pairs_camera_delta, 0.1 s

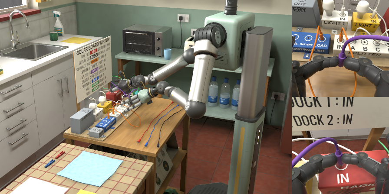R -227 -57 2342, -81 18 55, 44 -43 79, 5, tips 0 -14 130, 23 78 145, 0 9 131, -23 78 145. L -94 32 2076, -81 35 47, 36 -33 87, 5, tips 0 14 129, 23 -78 145, 0 -9 131, -23 -78 145. Base. Camera 947, 1 -93 -37

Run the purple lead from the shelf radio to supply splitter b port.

R: position x=+1 y=+3 z=+3 rotation rx=+0.3 ry=-0.5 rz=-0.2 grip=-5 thumb thumb_x=+0 thumb_y=+16 thumb_z=-12 index index_x=+0 index_y=+0 index_z=+0 middle middle_x=+0 middle_y=-24 middle_z=-18 ring ring_x=+0 ring_y=-1 ring_z=+1 | L: position x=+1 y=+0 z=+0 rotation rx=+0.0 ry=-0.1 rz=+0.1 grip=-5 thumb thumb_x=+0 thumb_y=-6 thumb_z=-4 index index_x=+0 index_y=+1 index_z=+0 middle middle_x=+0 middle_y=+9 middle_z=-5 ring ring_x=+0 ring_y=+0 ring_z=+0 | base forward=+0 left=+0 turn_left=+0.0
